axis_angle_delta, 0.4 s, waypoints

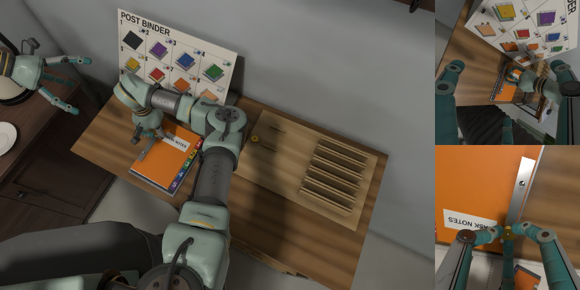R 529 -118 51, -2 -2 -100, 80 60 -3, 18, tips 0 -16 145, 16 6 146, -14 10 145. L 618 65 235, 2 -71 -71, 42 -64 65, 142, tips 0 82 147, 71 -41 147, -71 -41 147. Base. Camera 99 -289 866, 40 -3 -92, -14 -99 -3

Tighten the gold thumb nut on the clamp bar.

right position: 0.0 0.0 -0.1; rotation: -0.03 -0.04 -1.00 8.7; gripper: 0.3; thumb: 0.0 2.0 -1.1; index: -3.0 -0.7 -1.8; middle: 2.1 -2.0 -1.6
left position: 0.0 0.1 0.0; rotation: 0.67 0.74 -0.03 0.1
base: 0.0 0.0 0.1
